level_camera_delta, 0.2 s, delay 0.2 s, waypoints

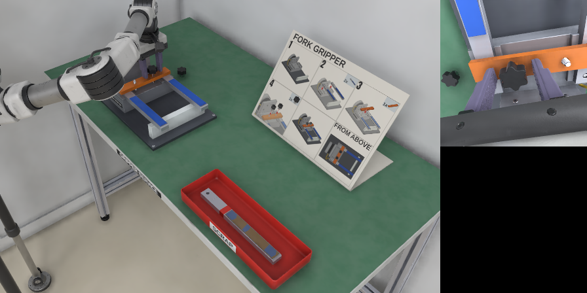R -221 856 1289, 0 100 0, -72 0 -70, 50. Base. Camera 949, 0 68 73, 100 0 0

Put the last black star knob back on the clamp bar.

R500498500500500500500 B500500500
